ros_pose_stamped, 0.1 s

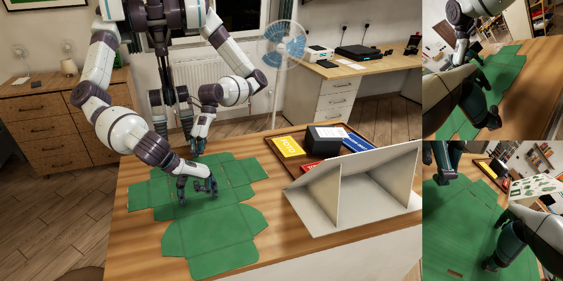R 808 25 22, 16 0 -99, 1 100 0, 63, tips 19 1 153, 20 114 154, 9 55 80. L 582 75 31, 7 -5 -100, -87 48 -9, 28, tips 24 -25 134, 25 -91 135, 9 -54 93. Base. Camera 1359 -29 640, -80 16 -57, 23 97 -5
right_pose: {position: {x: 0.8083, y: 0.0249, z: 0.0216}, orientation: {x: 0.007, y: 0.997, z: 0.001, w: 0.080}}
right_gripper: {position: 0.0627}
right_thumb: {thumb_x: 0.0189, thumb_y: 0.0012, thumb_z: 0.1528}
right_index: {index_x: 0.0198, index_y: 0.1136, index_z: 0.1543}
right_middle: {middle_x: 0.0087, middle_y: 0.0549, middle_z: 0.0804}
left_pose: {position: {x: 0.5816, y: 0.0750, z: 0.0312}, orientation: {x: -0.510, y: 0.859, z: -0.039, w: 0.020}}
left_gripper: {position: 0.0279}
left_thumb: {thumb_x: 0.0244, thumb_y: -0.0247, thumb_z: 0.1336}
left_index: {index_x: 0.0248, index_y: -0.0914, index_z: 0.1350}
left_middle: {middle_x: 0.0085, middle_y: -0.0545, middle_z: 0.0930}
base: {forward: 0.0000, left: 0.0000, turn_left: 0.000}

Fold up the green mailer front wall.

right_pose: {position: {x: 0.8097, y: 0.0225, z: 0.0036}, orientation: {x: 0.006, y: 0.997, z: 0.000, w: 0.076}}
right_gripper: {position: 0.0601}
right_thumb: {thumb_x: 0.0218, thumb_y: 0.0032, thumb_z: 0.1538}
right_index: {index_x: 0.0218, index_y: 0.1136, index_z: 0.1553}
right_middle: {middle_x: 0.0088, middle_y: 0.0549, middle_z: 0.0834}
left_pose: {position: {x: 0.5855, y: 0.0741, z: 0.0282}, orientation: {x: -0.514, y: 0.857, z: -0.039, w: 0.020}}
left_gripper: {position: 0.0284}
left_thumb: {thumb_x: 0.0246, thumb_y: -0.0244, thumb_z: 0.1335}
left_index: {index_x: 0.0246, index_y: -0.0914, index_z: 0.1348}
left_middle: {middle_x: 0.0085, middle_y: -0.0545, middle_z: 0.0934}
base: {forward: 0.0000, left: 0.0002, turn_left: 0.000}
